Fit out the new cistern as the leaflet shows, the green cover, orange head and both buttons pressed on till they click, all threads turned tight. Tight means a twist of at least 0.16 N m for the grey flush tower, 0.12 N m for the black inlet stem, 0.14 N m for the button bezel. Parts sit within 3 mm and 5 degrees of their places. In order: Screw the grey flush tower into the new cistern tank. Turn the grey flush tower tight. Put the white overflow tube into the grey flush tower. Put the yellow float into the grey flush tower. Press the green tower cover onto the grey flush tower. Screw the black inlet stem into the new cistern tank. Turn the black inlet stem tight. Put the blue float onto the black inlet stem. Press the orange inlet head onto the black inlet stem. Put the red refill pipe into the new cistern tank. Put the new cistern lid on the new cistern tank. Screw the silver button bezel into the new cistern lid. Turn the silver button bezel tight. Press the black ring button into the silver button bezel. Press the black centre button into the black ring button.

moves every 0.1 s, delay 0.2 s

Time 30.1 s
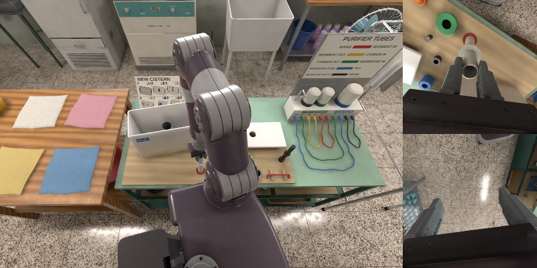C560 R606635177499600500475500597094e559528187 L498690331500600500406500465027e497560334 E576560

L486450519500499500500e505457474
L484450521500499500500
L483449523500498500500
L481448526
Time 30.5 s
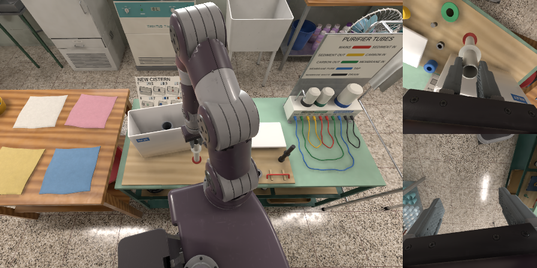C560 R606636177499600500475500597094e559529187 L493670339500600500407500463027e500542322 E576560

L477446531500498500500
L473450538500498499500
L471459543500498500500
L468476546500498500500
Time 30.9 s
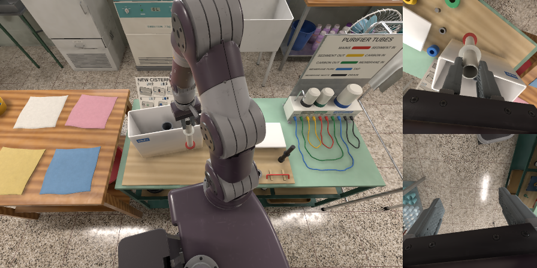C560 R606636177499600500475500597094e559529187 L485651349500600500408500461027e503535314 E576560

L466494546
L463513542501499501500
L460527535
L461535526
